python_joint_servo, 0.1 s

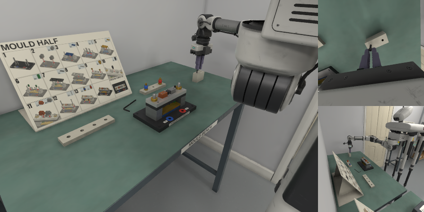R joints 80 96 -93 68 -83 89 -2, 686 -452 87, 1 1 -100, -18 -98 -1, 9. Torso joints 673. Base. Camera 138 403 418, 60 -62 -51, -70 -71 4
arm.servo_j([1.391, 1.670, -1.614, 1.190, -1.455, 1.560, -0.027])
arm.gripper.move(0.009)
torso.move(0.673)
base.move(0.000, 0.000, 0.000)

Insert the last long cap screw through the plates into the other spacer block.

arm.servo_j([1.390, 1.685, -1.605, 1.187, -1.445, 1.574, -0.028])
arm.gripper.move(0.000)
